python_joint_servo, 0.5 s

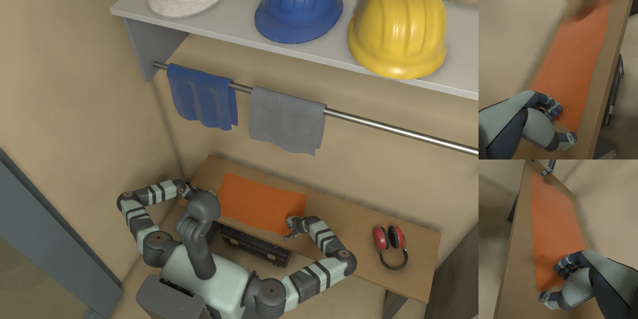R joints 78 41 77 93 38 12 -91, 506 -135 485, -8 -8 -99, 70 71 -11, 41, tips 12 13 105, 18 66 105, 4 66 105, -10 67 102. L joints 64 64 93 101 40 18 -89, 478 277 483, -11 5 -99, -90 41 12, 41, tips 13 -13 104, 17 -66 105, 4 -67 105, -10 -67 103. Torso joints 441. Camera -287 -379 2149, 51 31 -80, 43 -90 -8
right.servo_j([1.358, 0.724, 1.341, 1.628, 0.661, 0.202, -1.581])
right.gripper.move(0.041)
right.move_thumb(0.012, 0.013, 0.105)
right.move_index(0.018, 0.066, 0.105)
right.move_middle(0.004, 0.066, 0.105)
right.move_ring(-0.010, 0.067, 0.102)
left.servo_j([1.109, 1.112, 1.631, 1.760, 0.701, 0.313, -1.556])
left.gripper.move(0.041)
left.move_thumb(0.013, -0.013, 0.104)
left.move_index(0.017, -0.066, 0.105)
left.move_middle(0.004, -0.067, 0.105)
left.move_ring(-0.010, -0.067, 0.103)
torso.move(0.441)

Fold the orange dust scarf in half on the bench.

right.servo_j([1.319, 0.691, 1.326, 1.559, 0.625, 0.191, -1.615])
right.move_thumb(0.013, 0.012, 0.105)
left.servo_j([1.080, 1.088, 1.606, 1.715, 0.644, 0.310, -1.588])
left.gripper.move(0.042)
left.move_thumb(0.013, -0.012, 0.104)
left.move_index(0.017, -0.067, 0.105)
left.move_middle(0.004, -0.066, 0.105)
left.move_ring(-0.011, -0.067, 0.102)
